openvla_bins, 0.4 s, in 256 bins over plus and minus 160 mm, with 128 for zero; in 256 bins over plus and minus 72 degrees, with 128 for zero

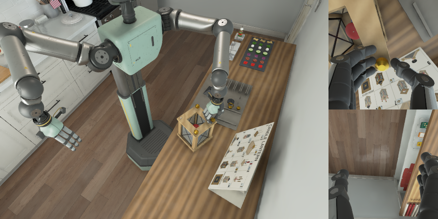R -459 135 893, 6 61 79, 94 23 -25, 126, tips 0 -75 145, 23 74 147, 0 74 147, -23 74 147. L 284 48 1155, 6 61 79, 96 -26 13, 26, tips 0 23 145, 23 -21 147, 0 -21 147, -23 -21 146. Base. Camera 1188, -6 -60 -80

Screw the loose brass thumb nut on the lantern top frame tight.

128 128 128 128 128 128 255 128 128 128 128 128 128 128 128 128 128 128 128 124 131 126 123 77 60 53 128 128 128 128 128 128 128 128 128 128 128 128 128 128 128
